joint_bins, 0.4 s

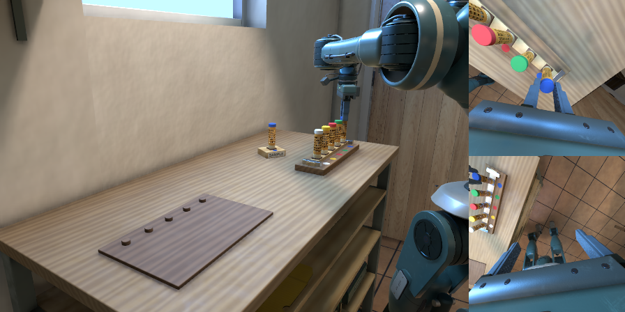R joints 116 35 -85 102 -65 103 -108, 399 -121 377, 0 0 -100, 0 -100 0, 110. L joints 86 13 -91 49 -92 85 -64, 609 112 135, 0 -1 -100, 98 -18 1, 26. Torso joints 476. Base. Camera -690 648 392, 95 -9 -29, -10 -100 0

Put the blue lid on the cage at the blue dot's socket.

128 128 128 128 128 128 128 255 128 128 128 128 128 128 128 56 128 128 128 128
